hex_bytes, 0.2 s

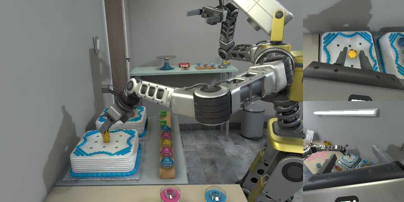R 206 -16 1121, -84 9 -53, -54 -27 80, 110. L -187 357 815, -63 74 22, 33 1 94, 37. Base. Camera 1344, -2 31 95, 100 5 0

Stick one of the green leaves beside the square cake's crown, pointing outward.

80080080080080080000081E94C6DA8267ED7DAA9C800800800
